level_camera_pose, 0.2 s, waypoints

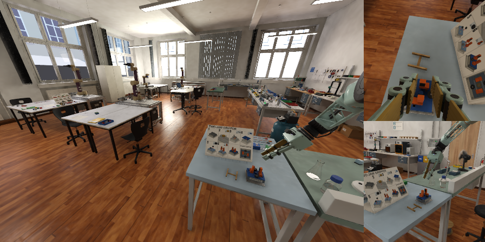R 583 536 689, -57 79 23, 37 0 93, 31. Base. Camera 761, 0 38 93, 100 0 0
R646634422443579523537500593031 B500500500

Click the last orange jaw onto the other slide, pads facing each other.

done
